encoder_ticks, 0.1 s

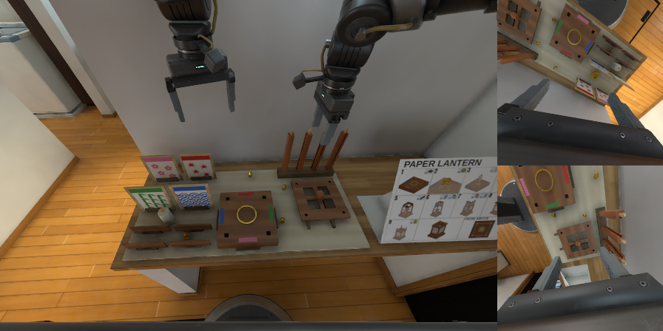R joints 130 19 -126 95 -67 36 68, 546 -208 336, -1 0 -100, 100 5 -1, 71. L joints 147 1 -142 94 -35 55 -157, 523 92 417, 0 0 -100, -35 94 0, 110. Torso joints 698. Base. Head 0 48. Camera 129 -9 657, 67 0 -74, 0 -100 -1
3525,2266,619,3129,1286,2452,2827,71,3725,2059,431,3112,1644,2669,261,110,698,0,0,2048,2048,2593

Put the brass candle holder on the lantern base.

3470,2177,581,2962,1299,2483,2760,40,3623,2135,506,3155,1515,2539,377,79,697,0,0,2048,2048,2593
